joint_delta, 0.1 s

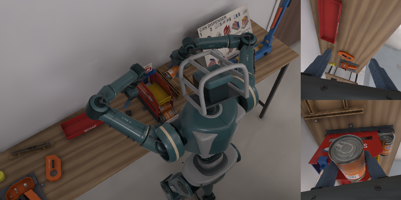R joints 96 51 -91 113 -85 72 146, 448 -135 256, 15 31 -94, -98 -8 -19, 52. L joints 124 35 -117 114 -83 100 -17, 419 228 307, 12 50 -86, -99 -1 -15, 78. Torso joints 461. Base. Camera -443 569 1582, 50 -30 -82, -56 -83 -4

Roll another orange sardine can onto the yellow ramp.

R478471513523510421573491 L501500501500501501499500 B500500500
